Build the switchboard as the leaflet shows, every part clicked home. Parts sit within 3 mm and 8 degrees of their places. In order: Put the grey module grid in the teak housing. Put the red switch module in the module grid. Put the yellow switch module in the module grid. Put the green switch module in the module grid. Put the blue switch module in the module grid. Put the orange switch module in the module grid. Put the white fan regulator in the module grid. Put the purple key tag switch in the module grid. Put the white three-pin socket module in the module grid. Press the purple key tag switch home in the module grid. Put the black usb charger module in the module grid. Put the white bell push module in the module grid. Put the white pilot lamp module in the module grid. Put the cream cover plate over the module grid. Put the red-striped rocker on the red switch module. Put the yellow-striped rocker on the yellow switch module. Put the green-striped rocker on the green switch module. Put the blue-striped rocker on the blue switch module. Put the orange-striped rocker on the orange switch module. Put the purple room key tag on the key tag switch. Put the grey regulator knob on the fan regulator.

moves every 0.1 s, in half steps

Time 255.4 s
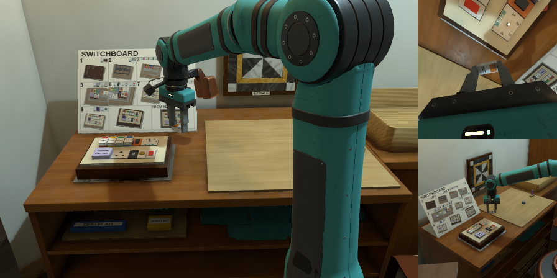C526 R474608488500600501431500573042

R413498490498584501500
R398498489499582503500
R390502487500578500500
R393506488500566500500
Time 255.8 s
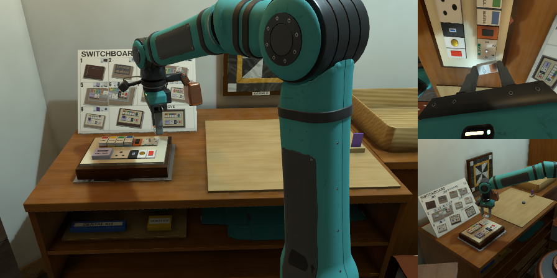C526 R458608486500600500473500596042

R406512490500550500500
R434518492499530503500
R463522495
R486516496
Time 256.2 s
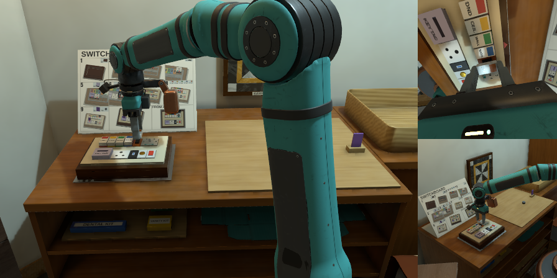C526 R445612485500600500496500600042

hold
hold
hold
R502498499
R500500500
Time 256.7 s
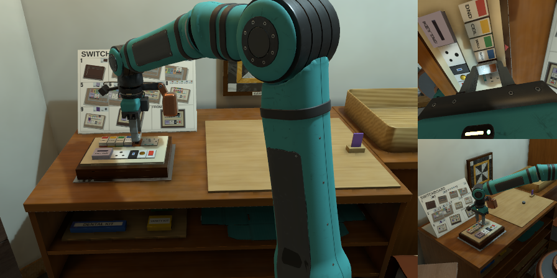C526 R444613485500600500496500600042

R500504500
R502510499
R502516499
R502522499
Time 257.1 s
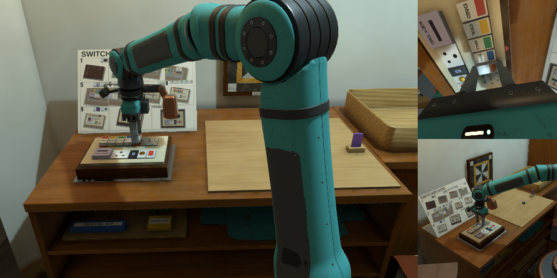C526 R444615485500600500496500600042

R501524497
R501524497
R501518497
hold
R501510497
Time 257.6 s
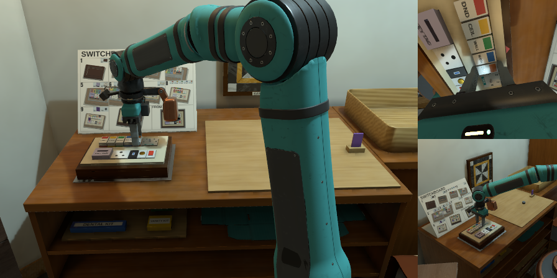C526 R444617485500600500496500600042

R501502497
R501500497
hold
hold
R501496497
R502492499
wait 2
R502492499502502499510
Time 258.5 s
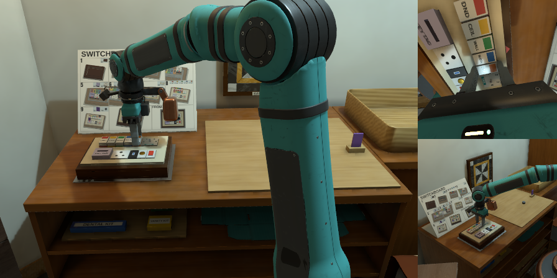C526 R444617485500600500496500600042

hold
hold
hold
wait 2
R511472496
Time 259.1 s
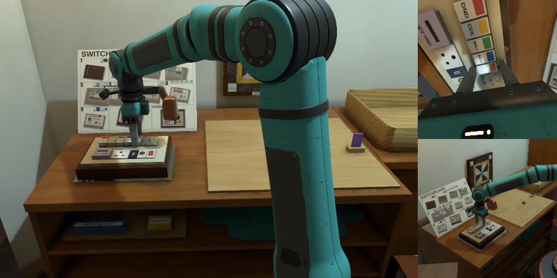C526 R444616485500600500497500600052

R526450497
R563436498
R598444499
R627460499
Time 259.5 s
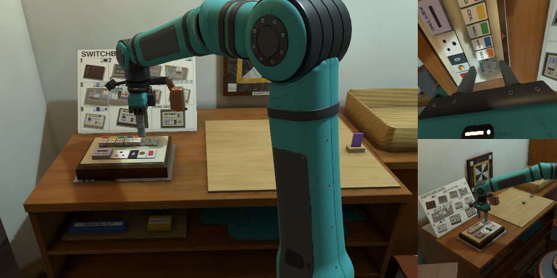C526 R453608486500600500497500600052

R639472500500500500472
R641482501
R641490501
R643496500
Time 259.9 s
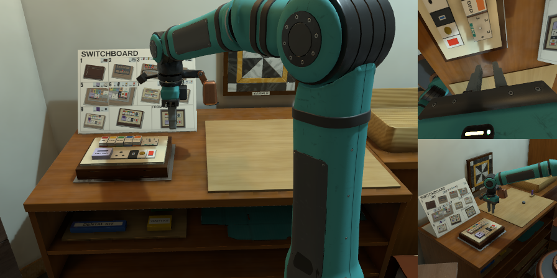C526 R476604486500600500497500600024

R644498501
R644498501
R644498501
R643498500
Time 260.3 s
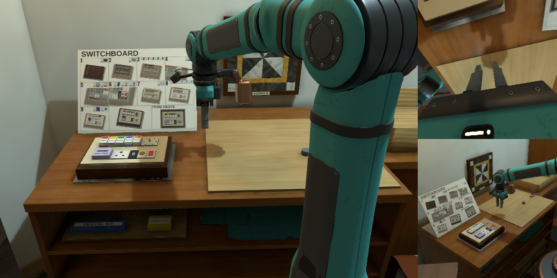C526 R499604487500600500497500600024

R643498500
R644498501
R644498501
R644498501
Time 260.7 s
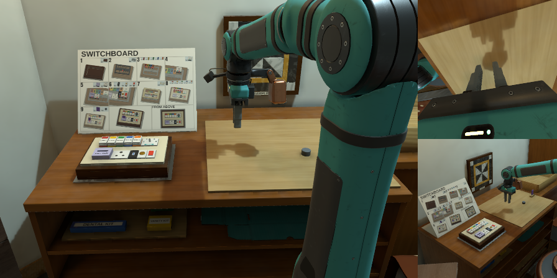C526 R523604487499600500497500600024

R643498500
R644498501
R644498501
R644498501
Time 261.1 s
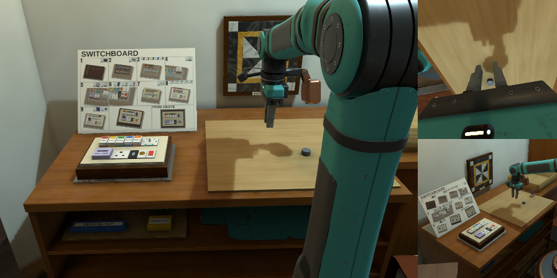C526 R547604487499600500497500600024

R644498501
R642498502
R642498502
R642498502
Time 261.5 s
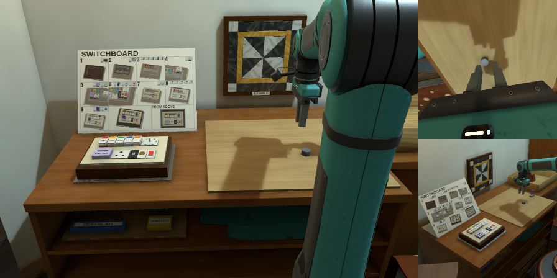C526 R571604488499600500497500600024

R644498501
R644500501
R642502502
R632504501499498498500
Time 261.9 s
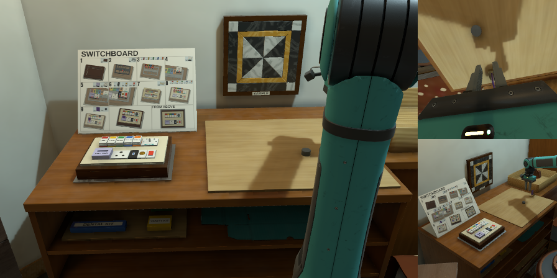C526 R595604489499600500497500600024

R618508500
R589514500
R560518502
R530516502
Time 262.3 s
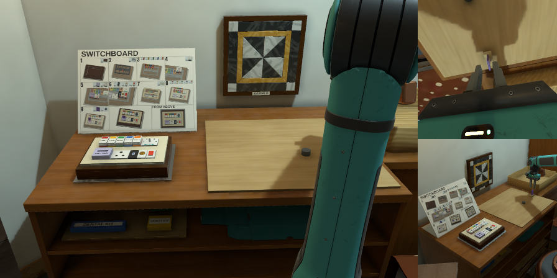C526 R611607489499600500496500600024

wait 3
R499498498
hold
R498498496
R496498497
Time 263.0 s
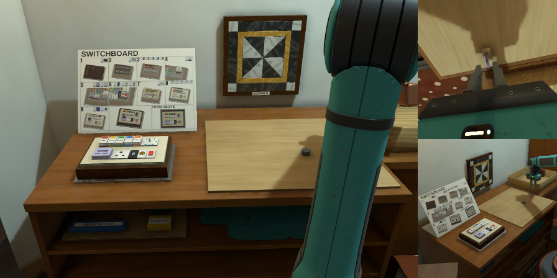C526 R613608489500600500496500600024

R496498497
hold
hold
R499514498502504499500
